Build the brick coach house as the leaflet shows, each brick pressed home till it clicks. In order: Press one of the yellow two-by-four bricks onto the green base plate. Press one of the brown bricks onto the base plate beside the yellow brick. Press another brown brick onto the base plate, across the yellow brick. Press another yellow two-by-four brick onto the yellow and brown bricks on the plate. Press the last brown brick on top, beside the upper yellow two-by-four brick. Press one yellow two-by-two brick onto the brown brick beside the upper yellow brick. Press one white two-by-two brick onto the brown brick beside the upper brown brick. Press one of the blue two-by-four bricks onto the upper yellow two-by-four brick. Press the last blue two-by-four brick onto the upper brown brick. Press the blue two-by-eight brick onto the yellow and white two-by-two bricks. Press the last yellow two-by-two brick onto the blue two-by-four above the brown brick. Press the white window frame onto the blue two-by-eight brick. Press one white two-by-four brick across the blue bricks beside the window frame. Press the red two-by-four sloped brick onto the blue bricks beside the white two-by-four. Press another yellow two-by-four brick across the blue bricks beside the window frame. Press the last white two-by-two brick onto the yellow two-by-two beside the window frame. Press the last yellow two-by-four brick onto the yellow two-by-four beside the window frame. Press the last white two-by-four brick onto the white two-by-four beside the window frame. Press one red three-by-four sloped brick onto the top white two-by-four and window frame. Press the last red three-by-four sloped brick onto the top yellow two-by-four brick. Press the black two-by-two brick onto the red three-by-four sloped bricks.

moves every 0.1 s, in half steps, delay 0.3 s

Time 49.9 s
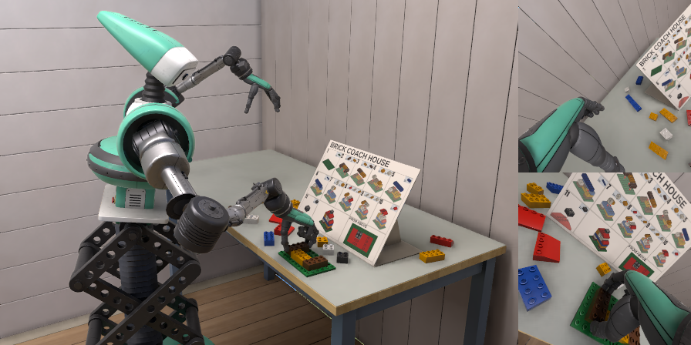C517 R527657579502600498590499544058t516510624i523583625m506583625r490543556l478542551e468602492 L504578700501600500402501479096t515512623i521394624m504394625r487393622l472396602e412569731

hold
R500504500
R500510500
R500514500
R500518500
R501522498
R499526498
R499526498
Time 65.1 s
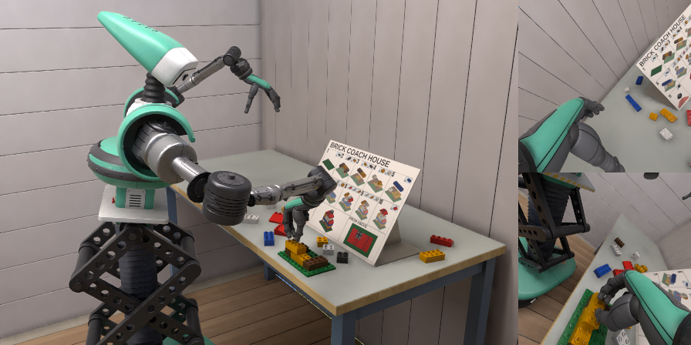C517 R524646574499600501454499589013t516532624i524560625m506561625r490541566l478539559e481589496 L504577700501600500402501479096t515512623i521394624m504394625r487393622l472396602e413569731

R498510499499500498500t500496501i500503501m500502501r500500501l500500501
R500512500t500500501i500500501m500499501r499500500l501500500
R500514500t499490504i501505502m501505503r500500502l500500502
R500514500r500500501
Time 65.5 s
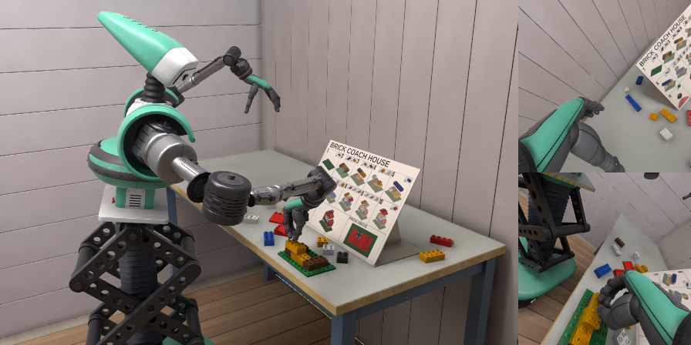C517 R524646574499600501454499589000t516542621i523555623m506556623r490540564l479539558e481589495 L504578700501600500402501479096t515512623i521394624m504394625r487393622l472396602e413569731

R498512499m500503501
R498518499
R499522498t499495501
R501524498t498495501
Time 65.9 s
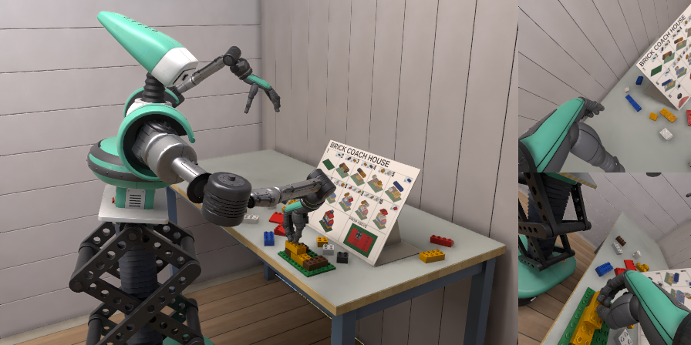C517 R524648574500600501454500589004t516538623i523557625m506558625r490540565l479539559e481589496 L503577700501600500402501479096t515512623i521394624m504394625r487393622l472396602e413569731

R501528498
R501532498t497494502m500501501
R501536498t497493502m500502501
R501542498
